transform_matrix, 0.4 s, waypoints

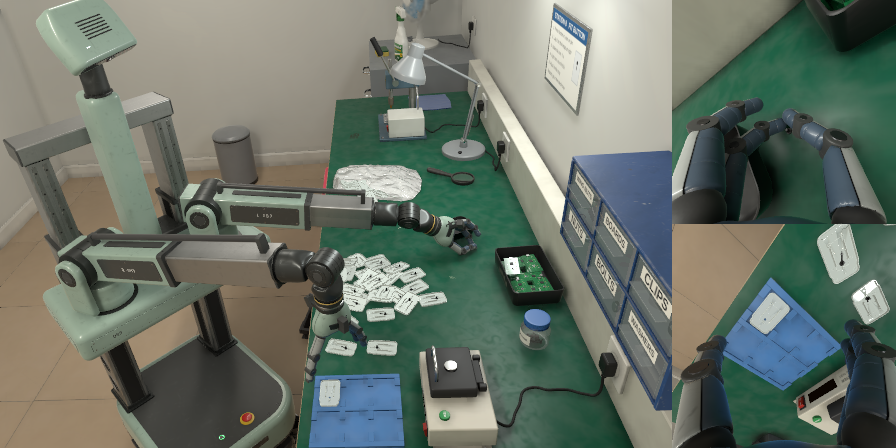R 667 90 853, 0 0 -100, 0 100 0, 126, tips 0 -75 146, 12 74 147, -12 74 147. L 573 725 768, 41 70 -58, 43 -71 -55, 7, tips 0 7 145, 12 -31 147, -12 -4 144. Camera 1337 -422 1738, -65 53 -54, 67 73 -9
right matrix: -1.000 -0.001 0.000 0.667 -0.001 1.000 -0.002 0.090 0.000 -0.002 -1.000 0.853; gripper: 0.126; thumb: 0.000 -0.075 0.146; index: 0.012 0.074 0.147; middle: -0.012 0.074 0.147
left matrix: 0.803 0.433 0.409 0.573 0.028 -0.712 0.701 0.725 0.595 -0.552 -0.584 0.768; gripper: 0.007; thumb: 0.000 0.007 0.145; index: 0.012 -0.031 0.147; middle: -0.012 -0.004 0.144

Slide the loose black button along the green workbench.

right matrix: -1.000 -0.001 0.000 0.667 -0.001 1.000 -0.001 0.090 0.000 -0.001 -1.000 0.853
left matrix: 0.804 0.433 0.408 0.570 0.028 -0.713 0.701 0.710 0.594 -0.552 -0.585 0.767; gripper: 0.009; thumb: 0.000 0.008 0.146
